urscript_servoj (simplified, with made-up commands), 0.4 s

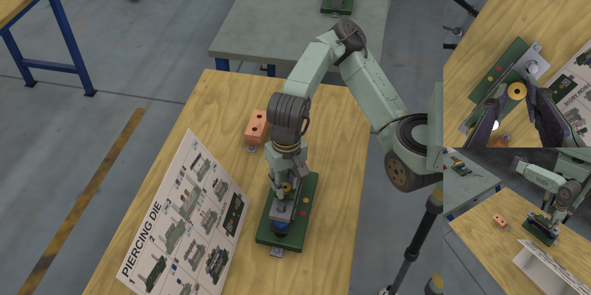R joints 53 113 -62 128 -54 96 -48, 518 110 177, -1 0 -100, 75 66 0, 28. Torso joints 590. Base. Camera 392 777 1048, 27 -63 -73, -95 -30 -8
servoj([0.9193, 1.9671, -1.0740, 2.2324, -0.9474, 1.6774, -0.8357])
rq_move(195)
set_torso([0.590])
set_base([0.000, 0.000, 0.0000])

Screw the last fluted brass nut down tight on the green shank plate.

servoj([0.9234, 1.9799, -1.0767, 2.2337, -0.9455, 1.6620, 0.0349])
rq_move(255)
set_base([0.000, 0.000, 0.0002])
